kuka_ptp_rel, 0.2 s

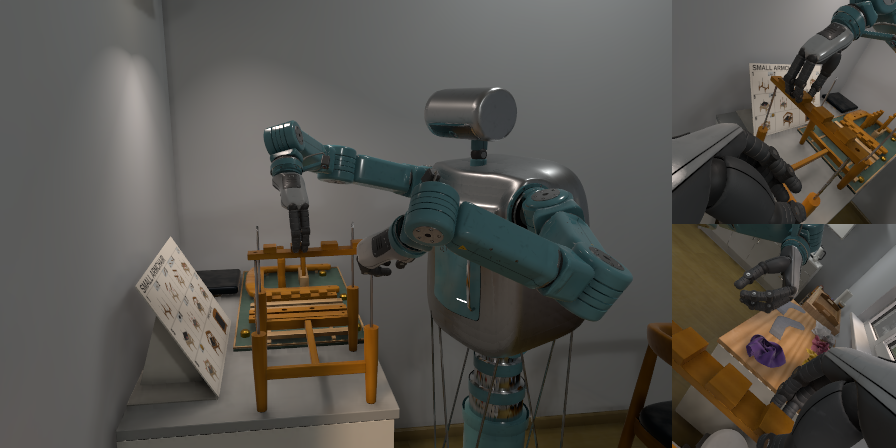R joints 113 -2 -79 47 109 -73 -24, 566 98 1115, -2 1 -100, 24 97 1, 24, tips 16 27 124, 23 67 125, 6 67 125. L joints 80 62 -44 83 126 -95 20, 457 286 1110, -58 -58 -57, -80 54 25, 8, tips 15 -35 124, 24 -58 125, 6 -59 125. Torso joints 255. Base. Camera 867 1101 1387, -34 -91 -22, -93 36 -1

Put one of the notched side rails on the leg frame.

R: PTP_REL {A1 -1.80, A2 0.64, A3 -1.20, A4 1.84, A5 -0.60, A6 1.57, A7 0.29}
R: GRIP(9.4)
L: PTP_REL {A1 -0.05, A2 -0.08, A3 -0.05, A4 -0.10, A5 -0.06, A6 0.01, A7 -0.08}
L: GRIP(7.6)
